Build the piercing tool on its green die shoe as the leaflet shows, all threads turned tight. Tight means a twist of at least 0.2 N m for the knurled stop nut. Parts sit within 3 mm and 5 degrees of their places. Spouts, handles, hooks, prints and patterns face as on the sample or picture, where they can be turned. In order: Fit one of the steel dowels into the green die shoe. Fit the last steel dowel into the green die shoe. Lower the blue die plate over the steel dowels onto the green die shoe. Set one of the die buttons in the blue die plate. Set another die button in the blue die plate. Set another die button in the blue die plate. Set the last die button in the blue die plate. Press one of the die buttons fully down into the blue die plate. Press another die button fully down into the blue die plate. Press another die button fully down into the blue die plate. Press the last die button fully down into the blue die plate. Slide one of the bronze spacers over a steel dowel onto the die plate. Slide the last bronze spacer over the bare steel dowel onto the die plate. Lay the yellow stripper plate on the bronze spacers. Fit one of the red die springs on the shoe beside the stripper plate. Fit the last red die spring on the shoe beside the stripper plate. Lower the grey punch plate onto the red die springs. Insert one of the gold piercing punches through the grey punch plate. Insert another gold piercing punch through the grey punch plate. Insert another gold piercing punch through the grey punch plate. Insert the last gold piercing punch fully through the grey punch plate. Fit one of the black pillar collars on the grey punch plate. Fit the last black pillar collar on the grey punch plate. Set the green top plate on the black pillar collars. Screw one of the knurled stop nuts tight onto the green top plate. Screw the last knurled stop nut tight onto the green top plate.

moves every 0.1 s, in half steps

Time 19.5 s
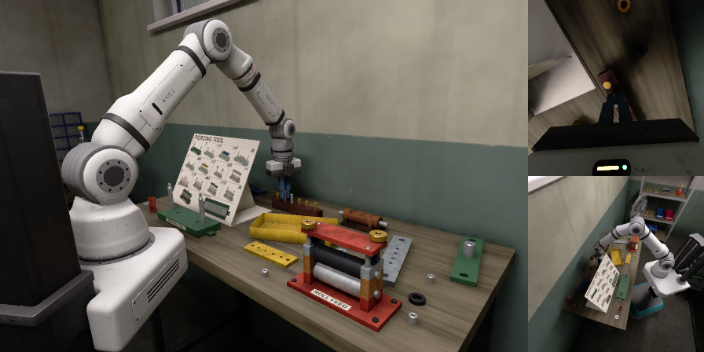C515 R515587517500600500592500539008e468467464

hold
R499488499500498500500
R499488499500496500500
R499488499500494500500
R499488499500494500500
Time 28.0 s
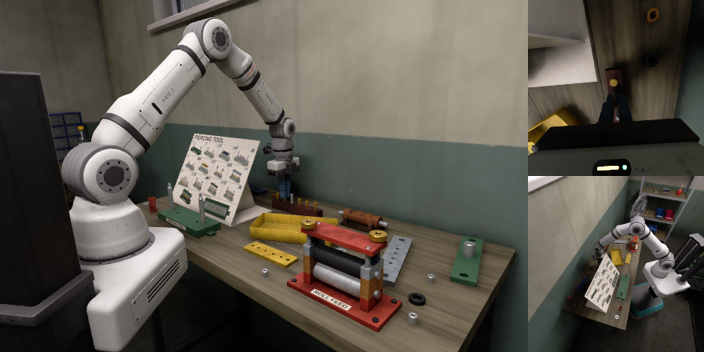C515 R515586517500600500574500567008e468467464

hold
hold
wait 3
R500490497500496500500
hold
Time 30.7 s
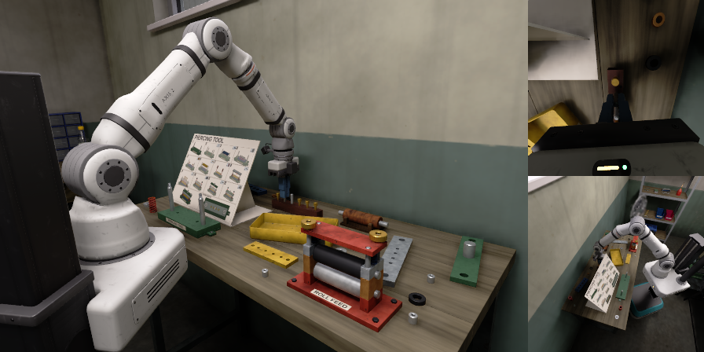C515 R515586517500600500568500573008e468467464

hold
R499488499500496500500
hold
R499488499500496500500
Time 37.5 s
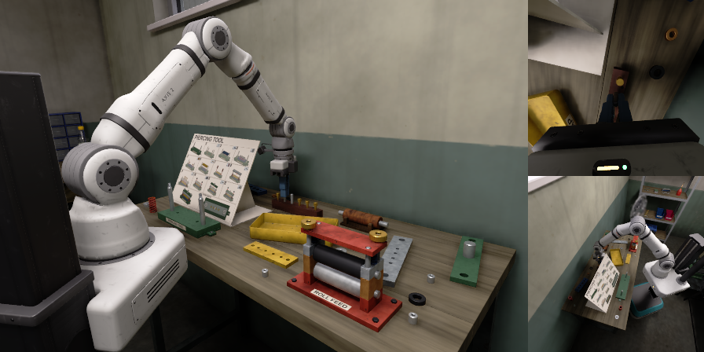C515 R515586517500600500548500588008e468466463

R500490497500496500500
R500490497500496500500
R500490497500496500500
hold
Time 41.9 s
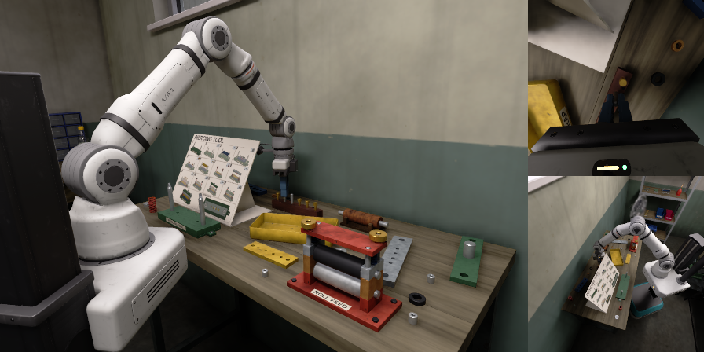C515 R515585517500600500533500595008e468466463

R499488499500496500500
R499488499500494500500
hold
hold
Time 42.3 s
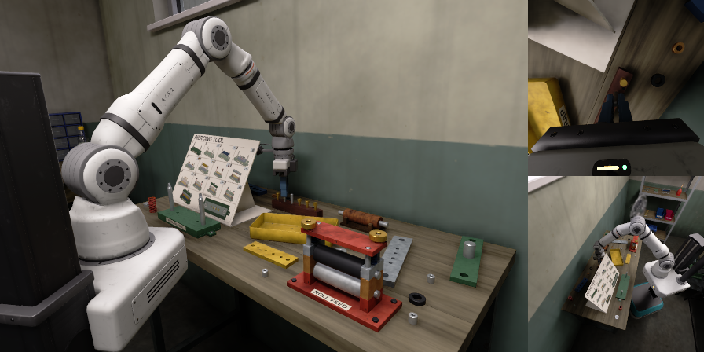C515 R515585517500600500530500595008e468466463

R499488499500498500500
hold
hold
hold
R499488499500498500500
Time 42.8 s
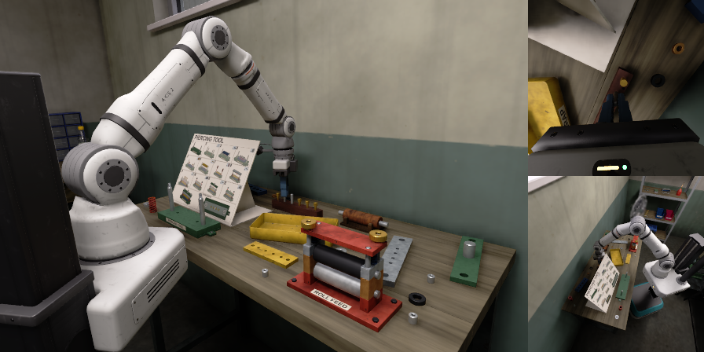C515 R515585517500600500529500596008e468466463

R499488499500496500500
R499488499500496500500
R499490499500496500500
R499490499500496500500
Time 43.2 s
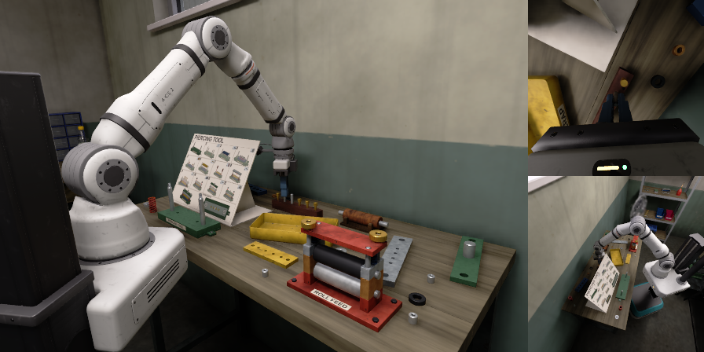C515 R515585517500600501527500596008e468466463

R499490499500496500500
hold
hold
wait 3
R499490499500498500500
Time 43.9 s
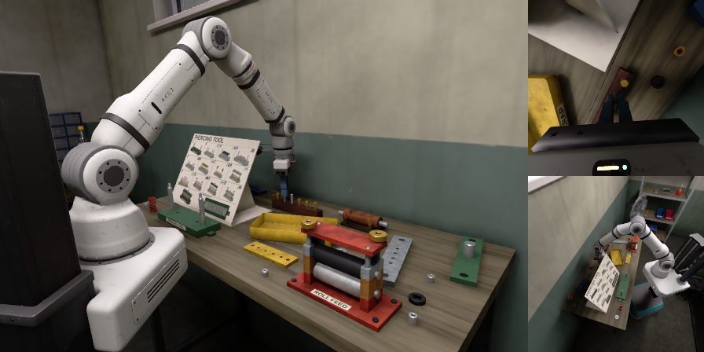C515 R515585517500600501525499597008e468466463

R499490499500496500500
R499490499500494500500
R499488499500494500500
hold
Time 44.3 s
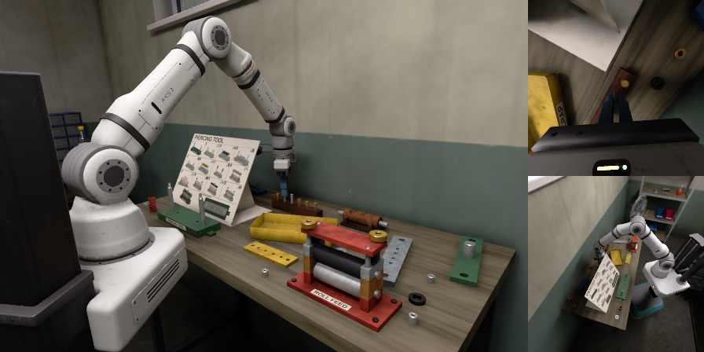C515 R515585517500600501522500598008e468466463

R500488497500496500500
hold
hold
hold
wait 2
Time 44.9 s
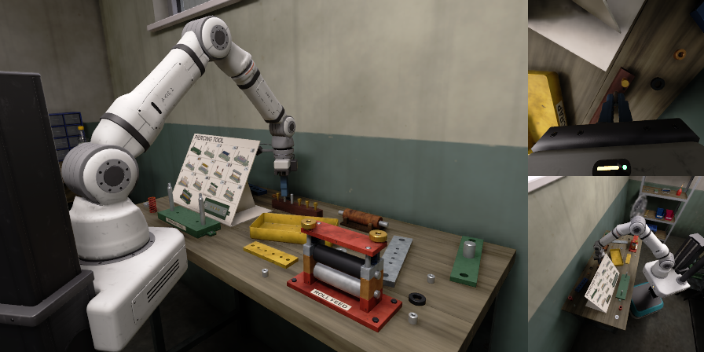C515 R515585517500600500521500598008e468466463

R499488499500498500500
R499490499500496500500
hold
R499490499499496501500
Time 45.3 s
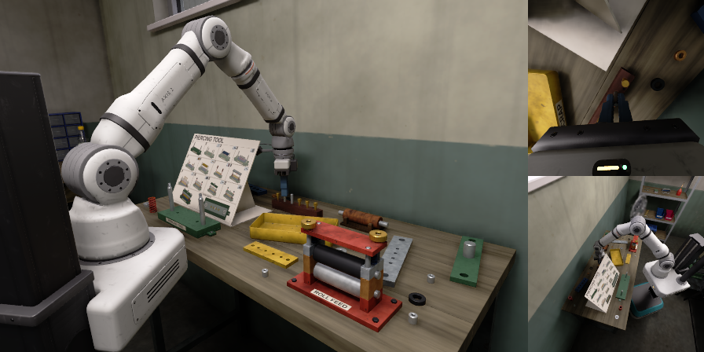C515 R515585517500600500519500598008e468466463

R499490499499496501500
R499490499500496500500
hold
hold
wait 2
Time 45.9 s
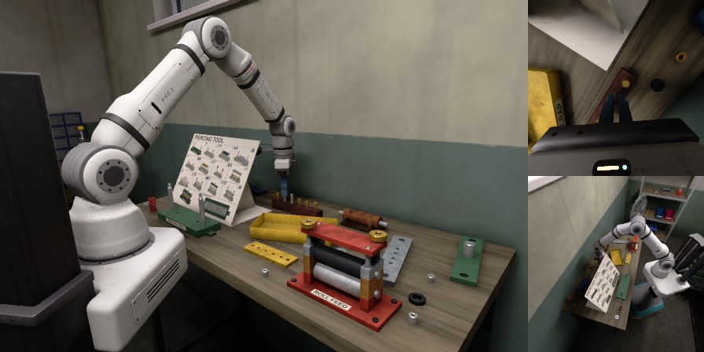C515 R515585517500600500517500599008e468466463

hold
hold
R500488500500498500500
R500488500500496500500
hold
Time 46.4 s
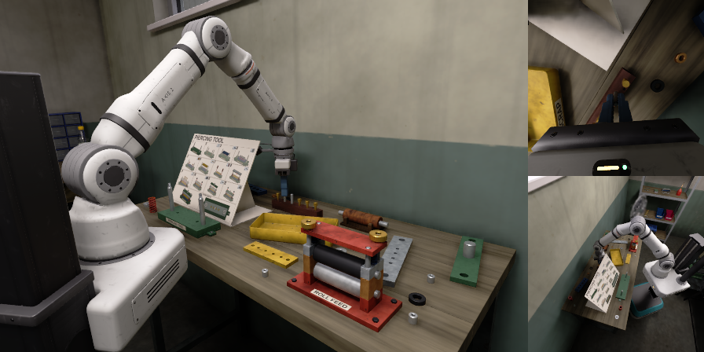C515 R515585517500600500516500599008e468466463

R499486499500498500500
R499486499500498500500
hold
hold
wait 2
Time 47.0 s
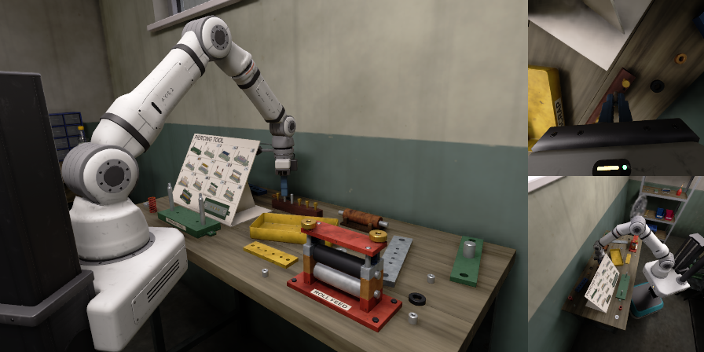C515 R515585517500600500515500599008e468466463

hold
R500486500500498500500
hold
R499486499500496500500
hold
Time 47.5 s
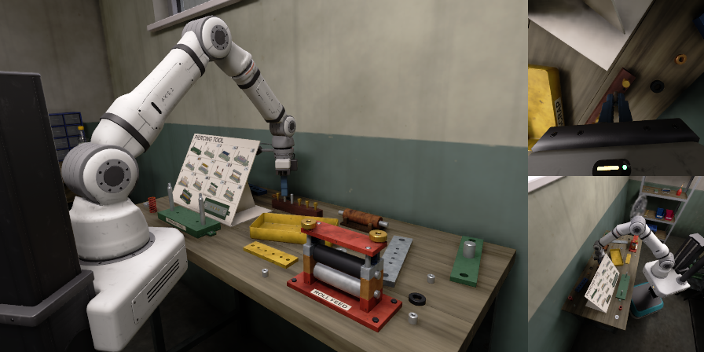C515 R515585517499600500513500599008e468466463

R499486499500496500500
hold
hold
hold
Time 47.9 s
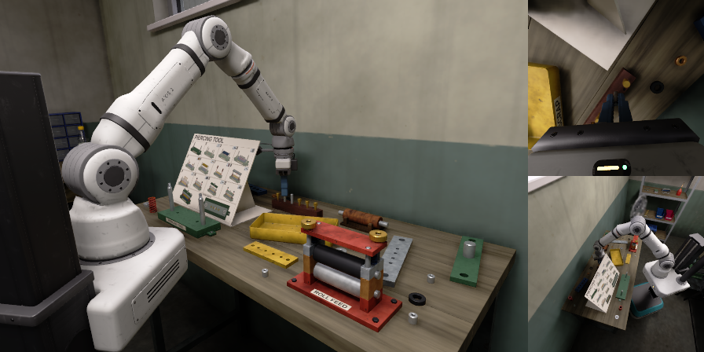C515 R515584517500600500512500599008e468466463

hold
hold
hold
hold
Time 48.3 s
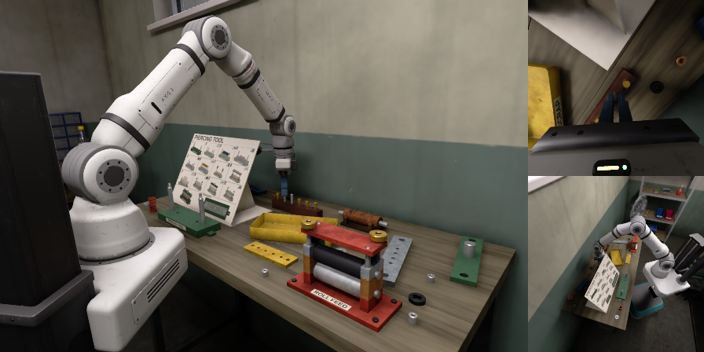C515 R515584517499600500512500599008e468466463

R500486497500498500500
R500486497500496500500
hold
R500486497500498500500
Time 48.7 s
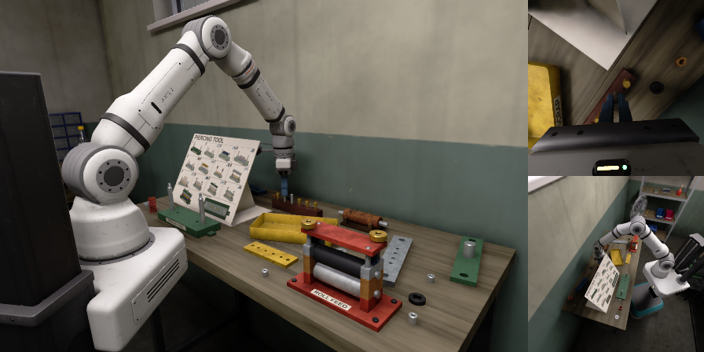C515 R515584517500600500510500599008e468466463

R500486497500498500500
hold
R500486497500498500500
hold
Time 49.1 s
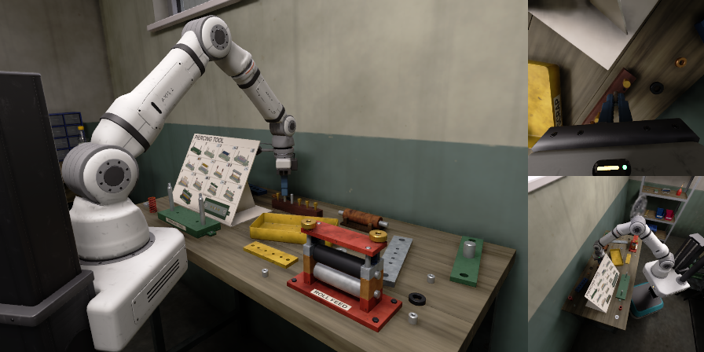C515 R515584517500600500509500600008e468466463

hold
hold
R499488499499498499500
R499488499499496499500
R499488499500496500500
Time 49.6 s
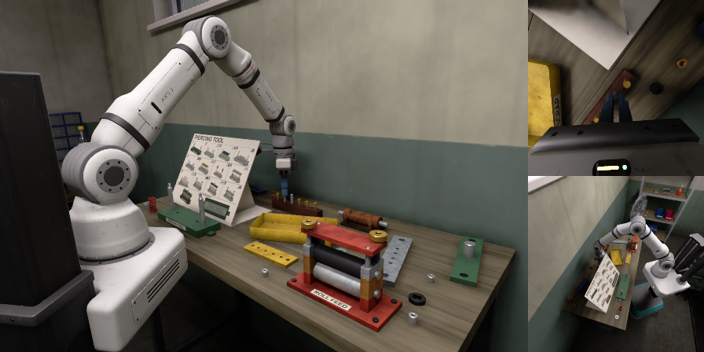C515 R515584517500600500508500600008e468466463

R499490499500496500500
R499490499500496500500
R499490499500496500500
hold
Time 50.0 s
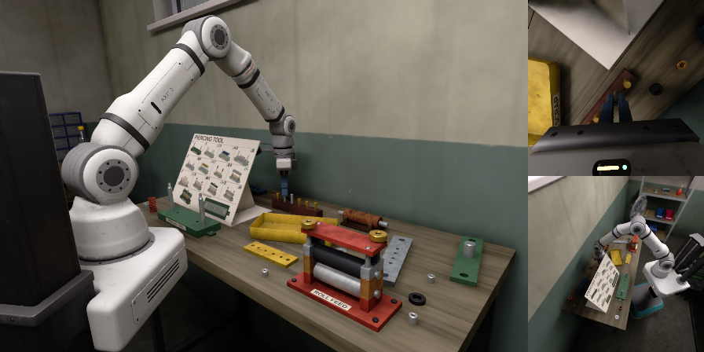C515 R515584517500600500505500600008e468466463

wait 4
R499490499500498500500
R499490499500496500500
R499490499500496500500
R499490499500496500500
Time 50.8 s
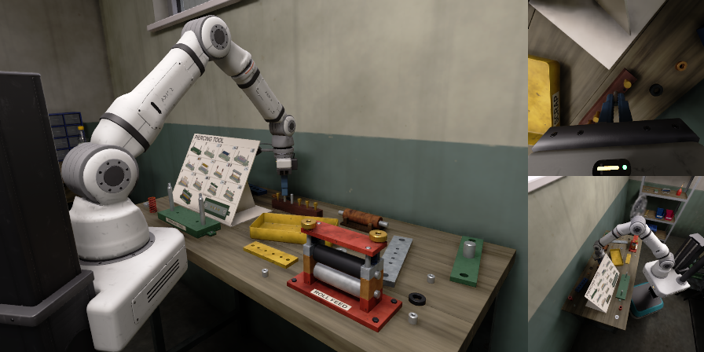C515 R515584517500600500504500600008e467466463

R499490499500494500500
hold
hold
hold
hold
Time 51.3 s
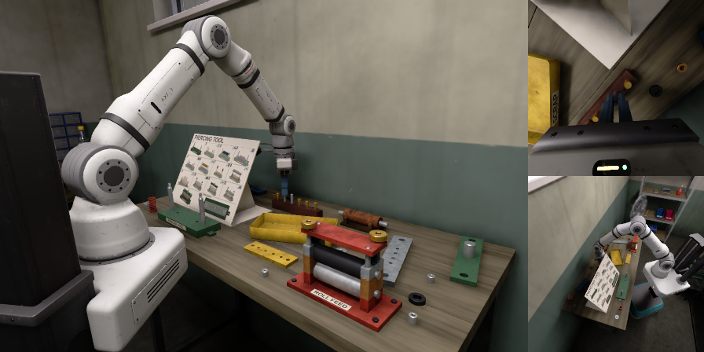C515 R515584517500600500501500600008e467466463

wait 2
R499490499500498500500
R499488499500496500500
R499488499500494500500
hold
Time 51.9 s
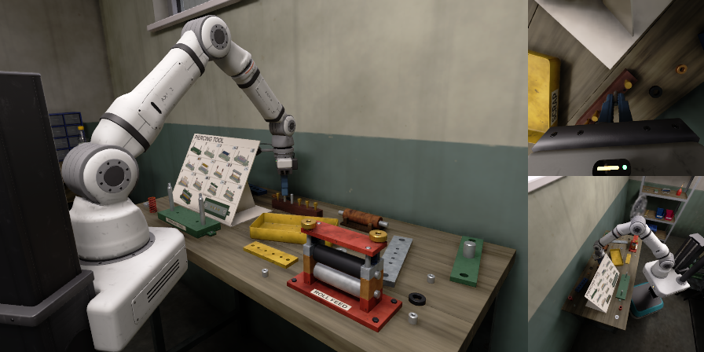C515 R515584517500600500499500600008e467466463

R499488499500496500500
R499488499500496500500
hold
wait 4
R499488499500498500500
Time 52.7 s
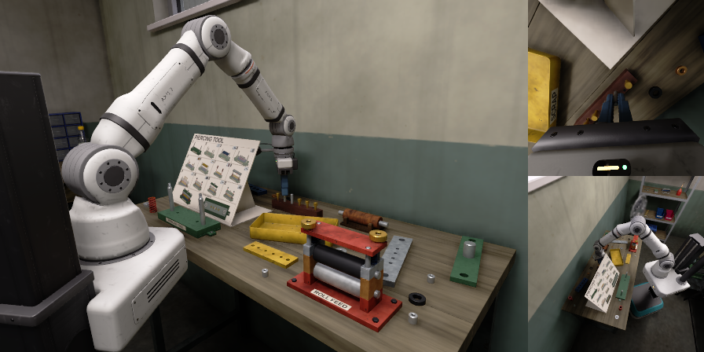C515 R515584517500600500497500600008e467466463

R499488499500496500500
R499488499500496500500
R499488499500496500500
R499490499500496500500
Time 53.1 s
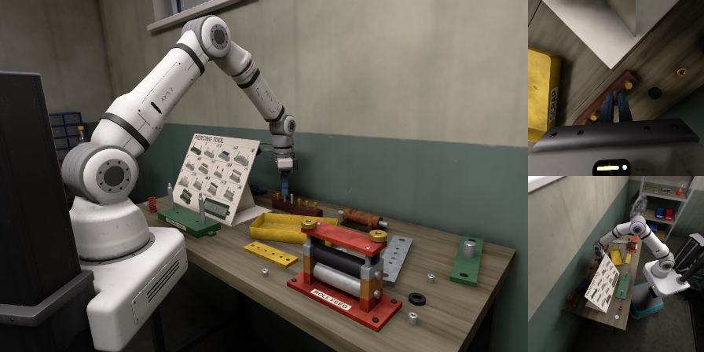C515 R515584517500600500494500600008e467466463

R499490499500496500500
hold
hold
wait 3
R499490499500498500500
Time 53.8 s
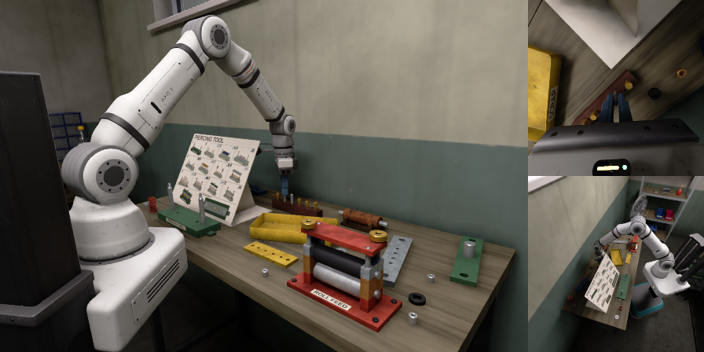C515 R515584517500600500493500600008e467466463

R499488499500496500500
R499488499500496500500
R499488499500496500500
R499488499500496500500
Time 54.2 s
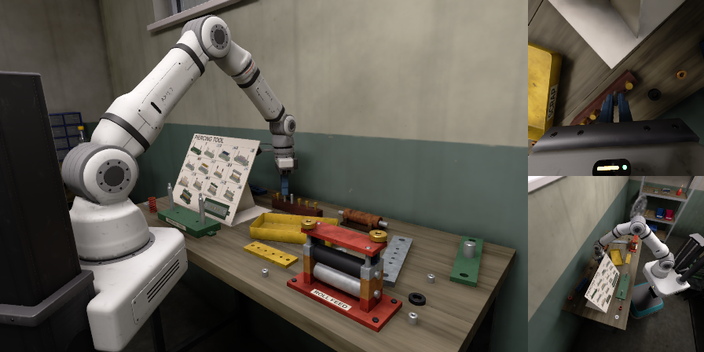C515 R515584517500600500491500600008e467466463

R499488499500496500500
hold
hold
hold
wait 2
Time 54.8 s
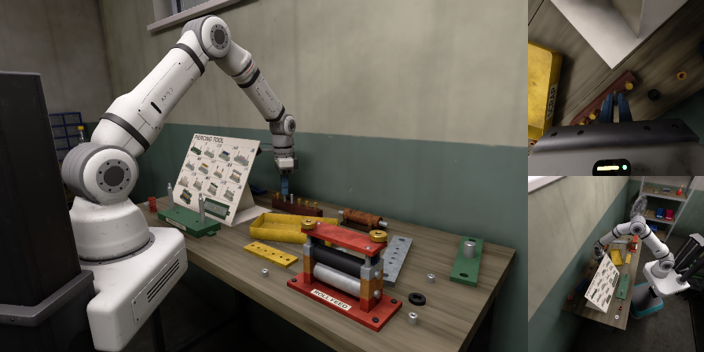C515 R515584517499600500489500599008e468466463

R500488497500496500500
hold
R499488499499496499500
R499488499500496500500
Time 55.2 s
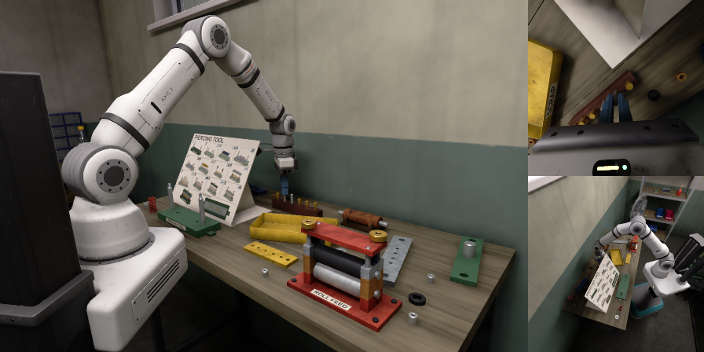C515 R515584517500600500487500599008e467466463

R500490497500496500500
R499490499500496500500
hold
hold
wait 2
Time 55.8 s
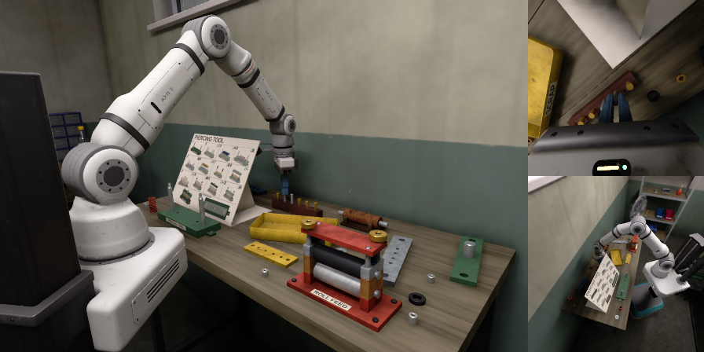C515 R515584517500600500485500599008e467466463

hold
R500488497500498500500
R500488497500496500500
R500488497500496500500
R500488497500496500500
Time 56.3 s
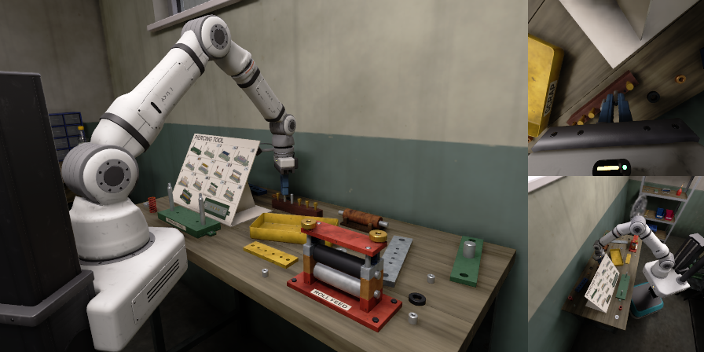C515 R515584517499600500483500599008e468466463

R500488497500496500500
R500488497500496500500
hold
hold
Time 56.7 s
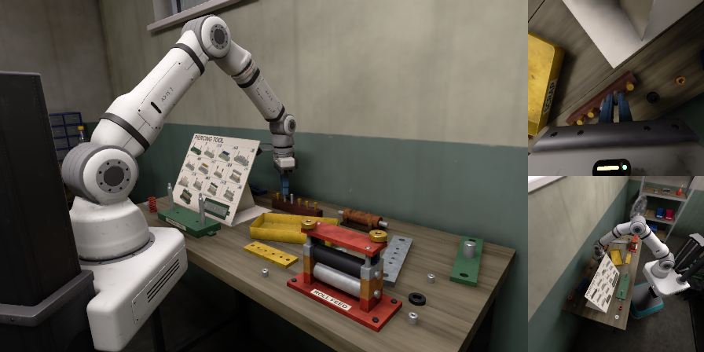C515 R515584517500600500481500598008e467465463

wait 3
R499488499500498500500
R499488499500496500500
R499488499500496500500
R499488499500496500500
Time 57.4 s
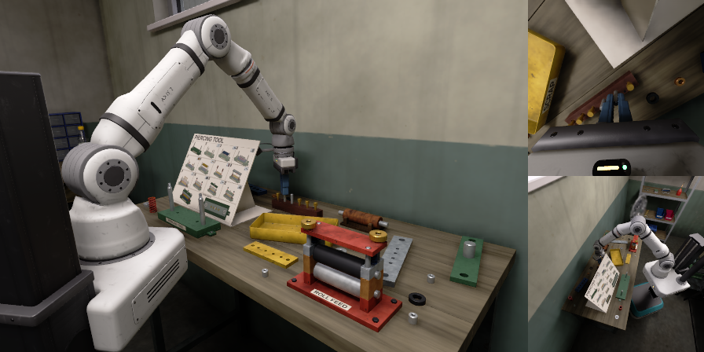C515 R515584517500600500479500598008e467465463

R499488499500496500500
R499490499500496500500
hold
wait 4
R499488499500498500500
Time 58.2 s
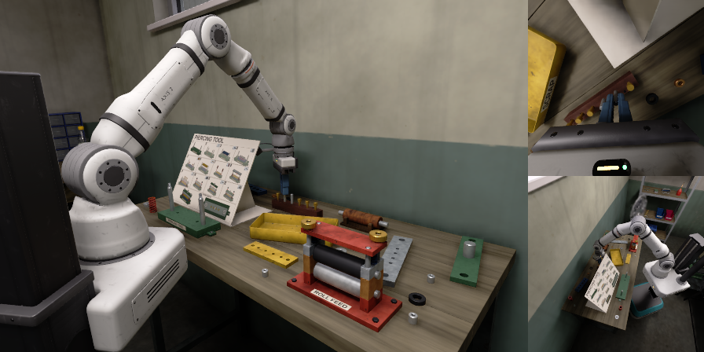C515 R515583517500600500477499597008e467465463

R499486499
R499484499
R499484499500498500500
R499482499
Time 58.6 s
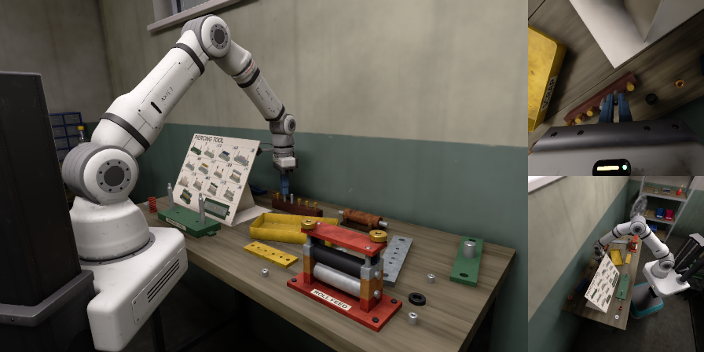C515 R515583517500600500476500597008e467465463

R499480499
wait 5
R499480499500498500500
hold
R499482499500498500500
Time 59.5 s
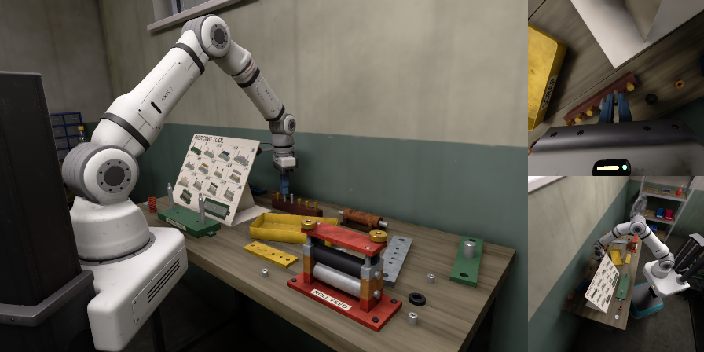C515 R515583517500600500475500597008e467465463

hold
R499482499500498500500
hold
hold
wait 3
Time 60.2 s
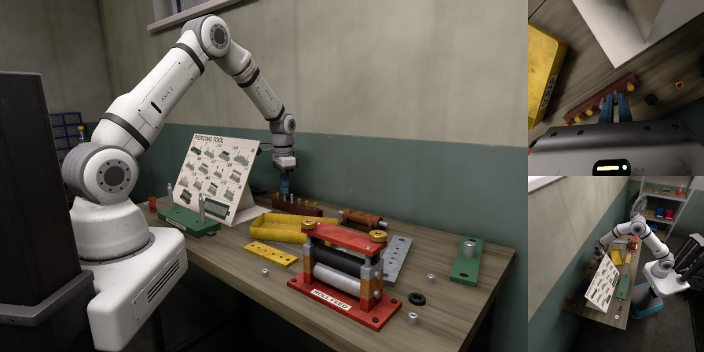C515 R515583517500600500474500597008e467465463

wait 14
R500482497
hold
hold
hold
hold
hold
hold
hold
hold
hold
R499482499
hold
hold
hold
hold
hold
hold
hold
hold
hold
hold
R499482499
hold
hold
hold
hold
hold
hold
R498482496
hold
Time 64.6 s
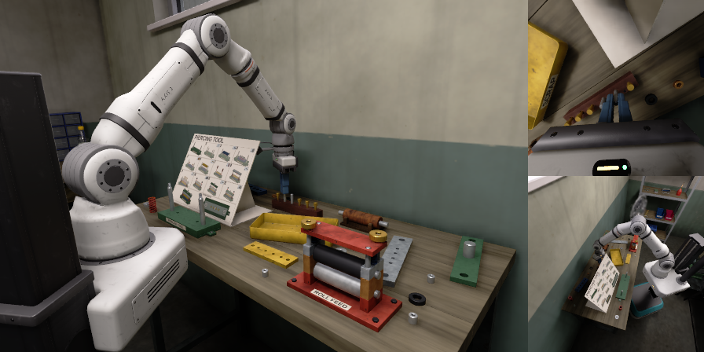C515 R515583517499600500474500597008e467465463

hold
R499482499
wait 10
R497482497
hold
hold
hold
hold
hold
R497480497
hold
hold
hold
hold
hold
R500482497
hold
hold
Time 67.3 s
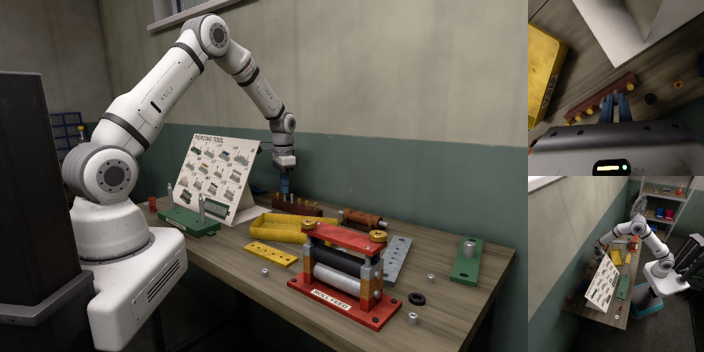C515 R515582517499600500474500597008e467465462

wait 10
R497482497
hold
hold
hold
hold
hold
hold
hold
hold
hold
R499482499
hold
hold
hold
hold
hold
hold
hold
hold
R500482497
hold
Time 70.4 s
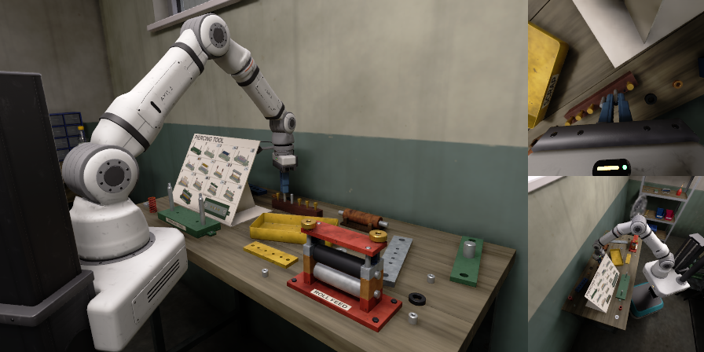C515 R515582517499600500474500597008e467465462

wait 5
R497482497
hold
hold
hold
R500482497
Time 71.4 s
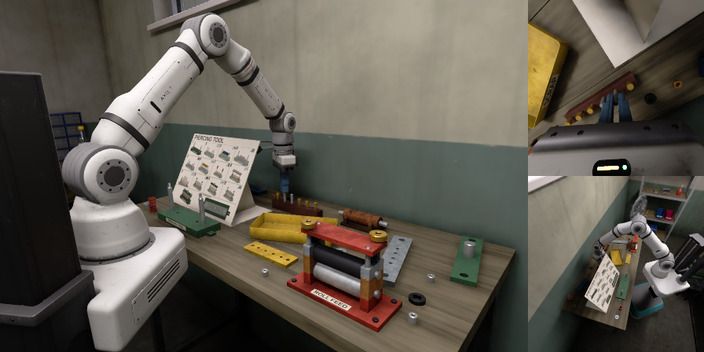C515 R515582517500600500474500597008e467465462

hold
hold
hold
R497504497
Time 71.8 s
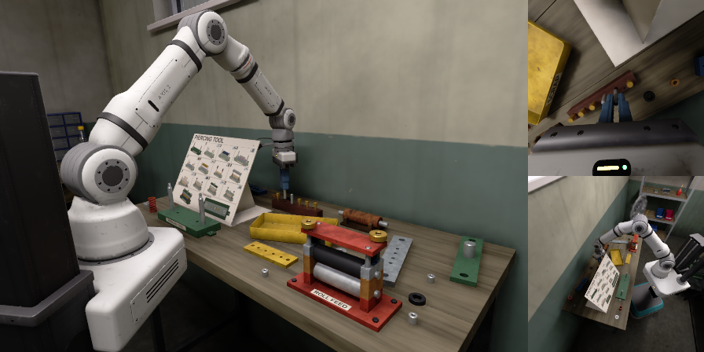C515 R515579517500600501474499597008e466464462

hold
R497500497
hold
hold
hold
